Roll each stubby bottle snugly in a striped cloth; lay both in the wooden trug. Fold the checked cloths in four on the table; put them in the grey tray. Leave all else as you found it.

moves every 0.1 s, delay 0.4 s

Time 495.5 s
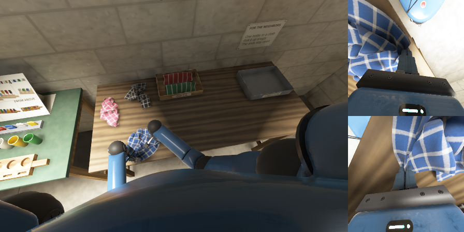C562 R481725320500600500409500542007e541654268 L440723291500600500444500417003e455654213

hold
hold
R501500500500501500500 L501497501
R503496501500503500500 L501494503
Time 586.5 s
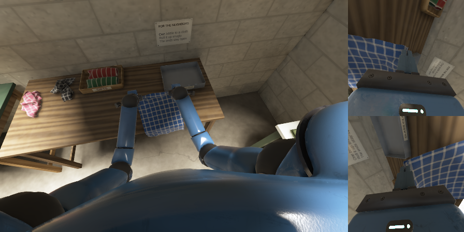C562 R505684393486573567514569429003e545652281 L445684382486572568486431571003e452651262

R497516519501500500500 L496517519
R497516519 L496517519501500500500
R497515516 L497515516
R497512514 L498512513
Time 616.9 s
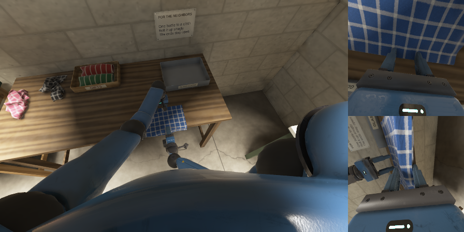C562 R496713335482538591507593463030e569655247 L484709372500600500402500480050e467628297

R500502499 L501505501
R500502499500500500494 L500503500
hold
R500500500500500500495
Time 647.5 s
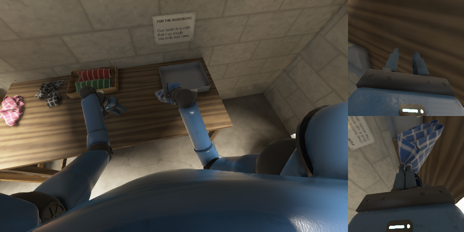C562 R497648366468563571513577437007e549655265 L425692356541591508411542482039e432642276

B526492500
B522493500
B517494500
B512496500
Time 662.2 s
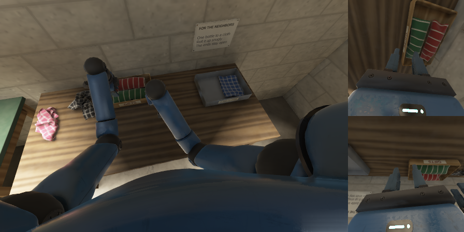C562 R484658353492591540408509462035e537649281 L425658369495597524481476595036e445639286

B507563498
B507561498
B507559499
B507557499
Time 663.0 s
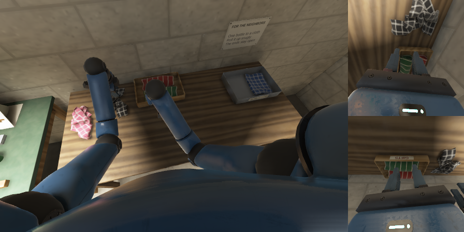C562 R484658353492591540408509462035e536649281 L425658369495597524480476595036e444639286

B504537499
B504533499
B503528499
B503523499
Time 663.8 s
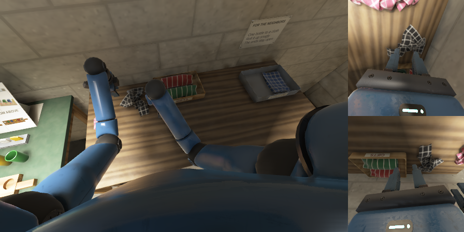C562 R484658353492591540408509462035e535649281 L425658369495597524480476595036e443638286

hold
hold
hold
hold
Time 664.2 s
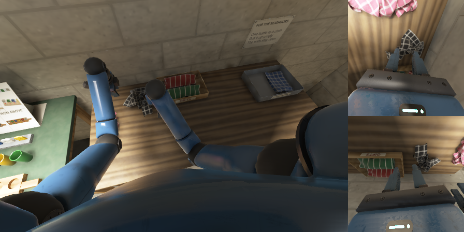C562 R484658353492591540408509462035e534649281 L425658369495597524480476595036e442638286

hold
R499501500 L499501500
R500505500e500506500 L500505500e500506500
R501512500e500513500 L501512500e500513500
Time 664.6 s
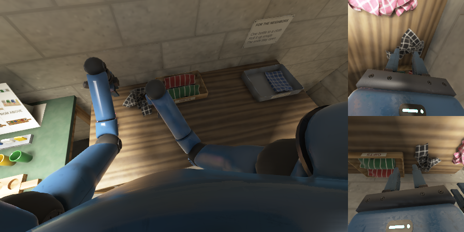C562 R484658353492591540408509462035e532649280 L425658369495597524481476595036e440638286

R501519500e500519500 L501519500e500519500
R500524500e501522499 L500524500e500522499
R500526500e502523498 L500527500e500523498
R500523500e501521499 L500523500e500521499
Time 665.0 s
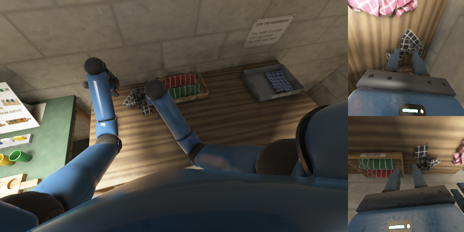C562 R484658353492591540408509462035e533648281 L425658369495597524481476595036e441638286

R500520499e500520500 L500519499e500520500
R500519499e500520500 L500518500e500520500
R500519500e500520500 L500519500e500520500
R500519500e500520501 L500519500e500520500
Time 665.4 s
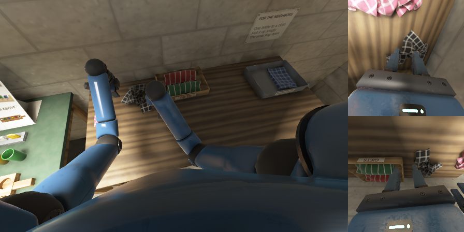C562 R484660353492591540408509462035e534648280 L425660369495597524480476595036e441638285

R500519500e500520501 L500519500e500520500
R500519500e500520500 L500519500e500520500
R500516500e499519501 L500516500e500519501
R500510500e498516503 L500510500e500515502
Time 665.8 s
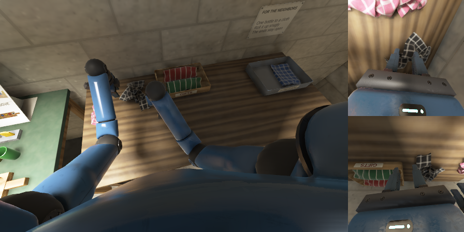C562 R484660353492591540408509462035e534648280 L425659369495597524481476595036e441638285

hold
L500500499
hold
hold
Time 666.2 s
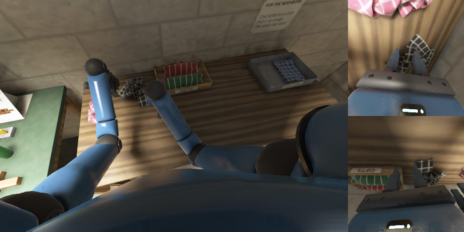C562 R484659353492591540408509462035e533648280 L425658369495597524481476595036e441638285

hold
R496503501499500500500 L499503503499502500500
R492506502498501500500 L498505506498505501500
R486509503496502500500 L496508510497508501500
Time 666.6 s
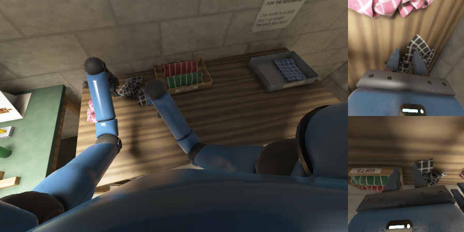C562 R484658353492591540408509462035e533649281 L425658369495597524481476595036e441638286

R481511504495502500500 L495510514496511501500
R479512505495502500500 L494511515495513501500
R479513505494502500500 L494511515495513501500
R479513505494502500500 L494511515496512502500
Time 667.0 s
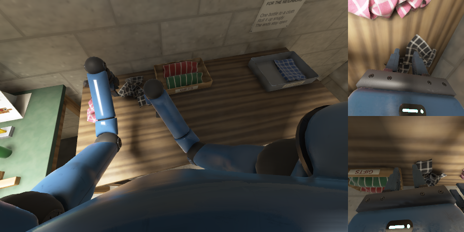C562 R482660354493592538408508463035e532649281 L424659371496597522486478596036e441638287

R479512504495502500500 L494511515496512502500
R481512504495502500500 L495512513496512501500
R483512505494502500500 L496512512496511501500
R487513505494503498500 L498513510496510500500
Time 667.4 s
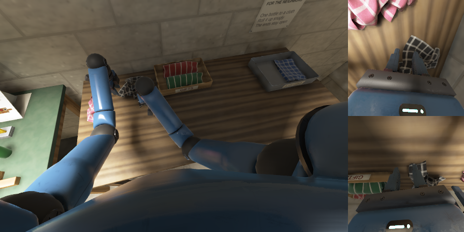C562 R472665356494595530406505465035e526645286 L421664377498599515505485599036e439632293

R490513505495503497500 L499514509496510500500
R490512505495503497500 L499514507496509500500
R491511505495503498500 L500513507496507499500
R494511505495502498500 L500511505497505499500
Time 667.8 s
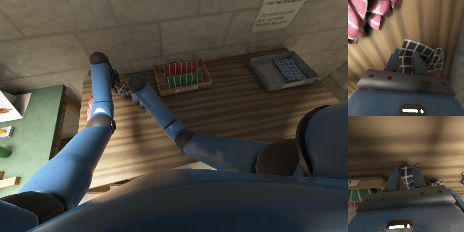C562 R464671358496598521405503468035e520640291 L419670383498600508523492597036e437624300

R496510506495502498500 L500510503498503500500
R498508505496501499500 L500509502
R499507505496500499497 L500508502499500500500
R499506504496500499496 L500507501
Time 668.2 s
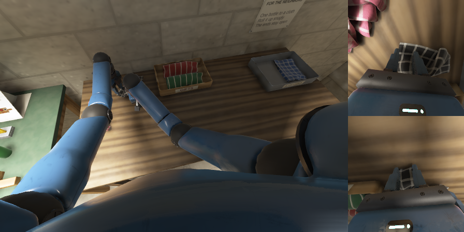C562 R460677360502599513404505472035e515634296 L419676387500600502535498594036e436616307

R499505503497500500508 L500507500
R500506502497500500500 L500507499
R500506502 L500505500
R499504502498500499500 L500504500
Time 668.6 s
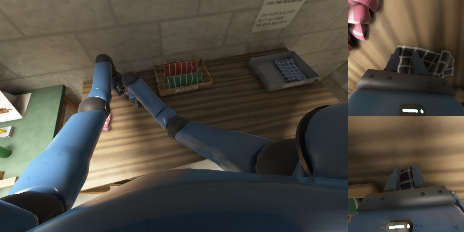C562 R459681363504600506404506473033e512629301 L419681388500600500536500593036e435610310

R500503501 L500504500
hold
hold
hold
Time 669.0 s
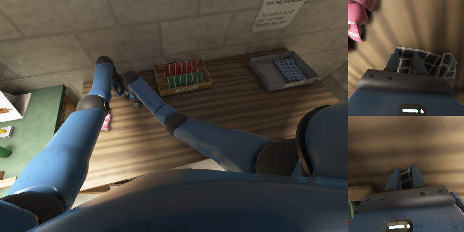C562 R459683364505600503404505473032e511626304 L419683388500600500536500593036e435608311

hold
R500504501500500500494 L500504500500500500493
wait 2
L500504500499500499504
hold
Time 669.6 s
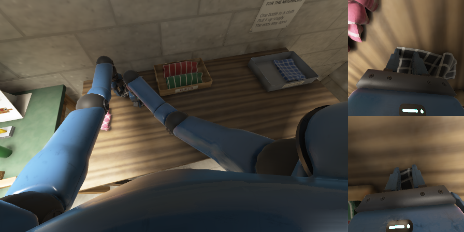C562 R458683364505600502404505473032e510625305 L418683388500600500536500593036e434607312

L500504499500500500500
R502503500499501499494 L500504499500500500493
R503503501
R503504501500500499494
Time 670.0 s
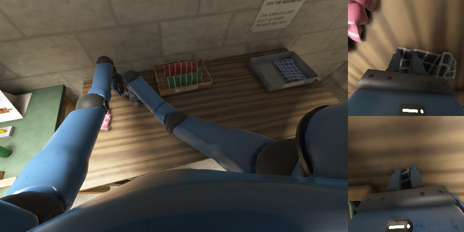C562 R458683365504600502404505473027e510625305 L418683388500600500536500593029e434606313

R504503501 L500504499500500500504
R504503501500500500494
R504503501 L500504499499500500493
R504503501499500499497
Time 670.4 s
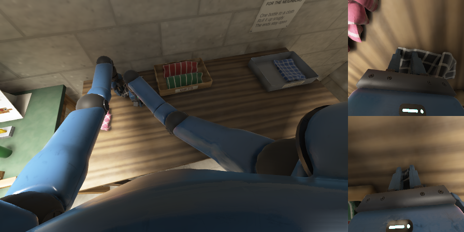C562 R459683365505600501404505473021e510625305 L418683388500600500536500593030e434607312

R504503501
R504503501500500500497 L500504500500500500504
R504503500
R504504500 L500504499
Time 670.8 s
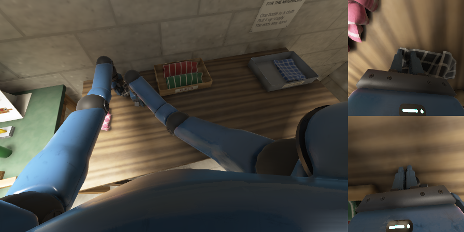C562 R460683365504600502404505473010e511626305 L418683388500600500536500593023e434607312

R504504501499500499500
L500504499499500500504
R502504501499500499504 L500504500499500500504
hold
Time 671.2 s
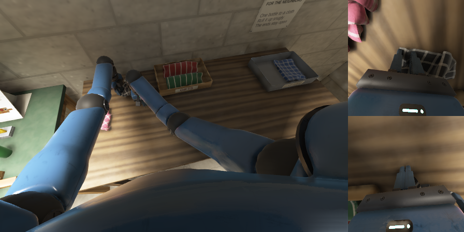C562 R461683365504600502404505473004e512626305 L418683388500600500536500593023e434607312

hold
L500504499500500499504
hold
L500504499499500500504
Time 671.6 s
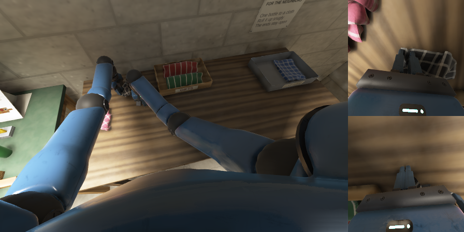C562 R462683366505600501404505473004e512626305 L418683388500600500536500593015e435606313

hold
R502504500 L500504499499500500504
hold
hold
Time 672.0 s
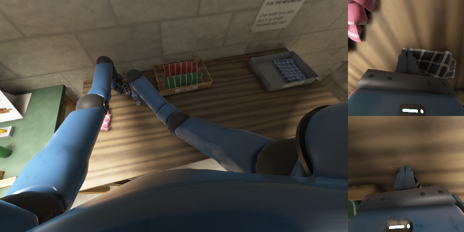C562 R462683366505600501404505473004e512626305 L418683389500600501536499593005e434607312

R502501499501499500500 L500502498500500500500
R503499499502498500500 L501499497501499500500
R503493498504496501500 L501493495503497500500
R503487497505494502500 L502487494504496501500
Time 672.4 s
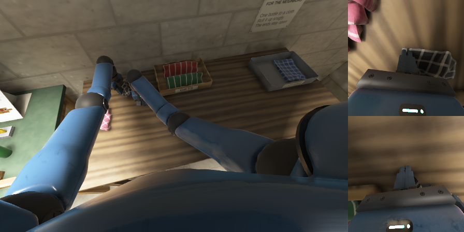C562 R462683366505600501404505473004e512626305 L418683389500600500536500593003e434606313

R504483496507492503500 L503483492505496501500
R505481496508491503500 L503481491506495501500
R507481496508490502500 L503481491506495501500
R508482497508490501500 L503482492505495501500
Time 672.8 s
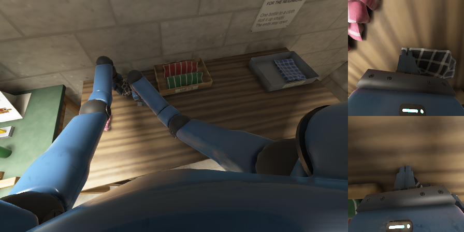C562 R463682365504600505405505470004e514629302 L419682387500600502534498594003e436614307

R510484497507489500500 L503484491506494500500
R513485498507487498500 L503485489506494500500
R515485499507486497500 L504485488506494500500
R517486500506486497500 L504486488507493499500
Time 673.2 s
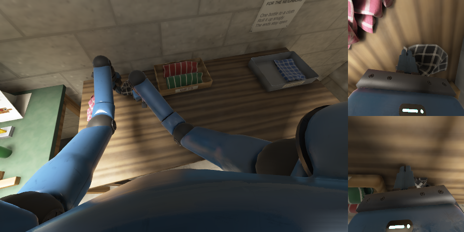C562 R465674363498599517410505457004e518636297 L420674384497599511528490596003e437626300

R518487500506486496500 L504487488507493499500
R517487500507486496500 L504486488507494500500
R516486499507486496500 L504486488506494500500
R516486499507486496500 L504487488506494499500
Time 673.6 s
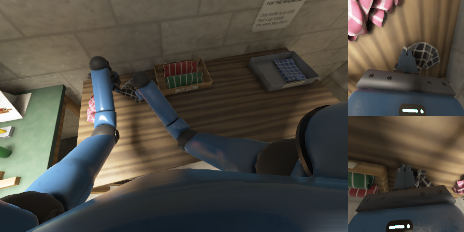C562 R471667362495596527420512442004e523641292 L422667379496598520519481596003e439633292

R517486500507486496500 L504487488507494499500
R517486500507486496500 L503486488507493500500
R517486500507486496500 L504486488507493500500
R518487500507487495500 L504487487507494499500
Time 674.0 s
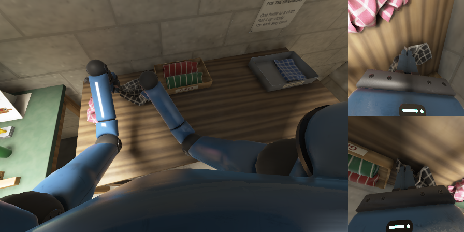C562 R478660362494593535435523427003e527644288 L423660374494595530509470595003e441639285

R519488501507487494500 L505487487507496499500
R520488502507487494500 L506488487507496500500
R520488503508488494500 L507489486507496500500
R521489503508488493500 L507489485507497500500
